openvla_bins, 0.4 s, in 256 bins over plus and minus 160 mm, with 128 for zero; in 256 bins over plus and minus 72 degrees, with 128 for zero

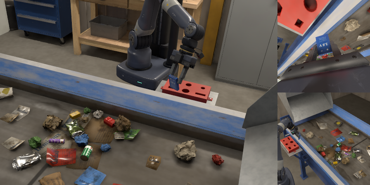R 165 -61 1400, -35 92 20, 66 39 -65, 45. Camera 914, 5 -84 -54

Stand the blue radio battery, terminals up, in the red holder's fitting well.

206 125 156 115 89 120 81
